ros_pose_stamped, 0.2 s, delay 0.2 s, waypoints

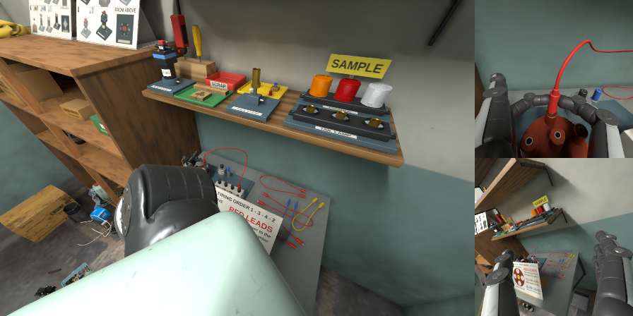R 407 -223 576, 51 86 -7, 80 -50 -34, 126, tips 0 -75 145, 23 74 147, 0 74 147, -23 74 147. L 271 782 122, 95 31 -9, 31 -95 6, 8, tips 0 13 127, 23 -84 143, 0 -12 130, -23 -89 140. Base. Head 61 43. Camera 90 71 810, 35 64 -68, 88 -48 0
right_pose: {position: {x: 0.4066, y: -0.2227, z: 0.5757}, orientation: {x: -0.688, y: -0.247, z: -0.525, w: 0.436}}
right_gripper: {position: 0.1261}
right_thumb: {thumb_x: 0.0000, thumb_y: -0.0753, thumb_z: 0.1451}
right_index: {index_x: 0.0230, index_y: 0.0736, index_z: 0.1467}
right_middle: {middle_x: 0.0000, middle_y: 0.0736, middle_z: 0.1467}
right_ring: {ring_x: -0.0230, ring_y: 0.0736, ring_z: 0.1467}
left_pose: {position: {x: 0.2710, y: 0.7817, z: 0.1216}, orientation: {x: -0.727, y: -0.136, z: -0.667, w: 0.086}}
left_gripper: {position: 0.0079}
left_thumb: {thumb_x: 0.0000, thumb_y: 0.0135, thumb_z: 0.1274}
left_index: {index_x: 0.0230, index_y: -0.0841, index_z: 0.1431}
left_middle: {middle_x: 0.0000, middle_y: -0.0121, middle_z: 0.1296}
left_ring: {ring_x: -0.0230, ring_y: -0.0888, ring_z: 0.1402}
base: {forward: 0.0000, left: 0.0000, turn_left: 0.000}
head: {pan: 1.067, tilt: 0.752}

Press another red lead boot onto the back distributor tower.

right_pose: {position: {x: 0.4065, y: -0.2227, z: 0.5758}, orientation: {x: -0.688, y: -0.248, z: -0.525, w: 0.436}}
left_pose: {position: {x: 0.2694, y: 0.7804, z: 0.1090}, orientation: {x: -0.732, y: -0.139, z: -0.662, w: 0.083}}
left_gripper: {position: 0.0000}
left_thumb: {thumb_x: 0.0000, thumb_y: -0.0006, thumb_z: 0.1184}
left_index: {index_x: 0.0230, index_y: -0.0883, index_z: 0.1402}
left_middle: {middle_x: 0.0000, middle_y: 0.0119, middle_z: 0.1123}
left_ring: {ring_x: -0.0230, ring_y: -0.0887, ring_z: 0.1404}
base: {forward: -0.0001, left: 0.0001, turn_left: 0.000}
head: {pan: 1.065, tilt: 0.751}
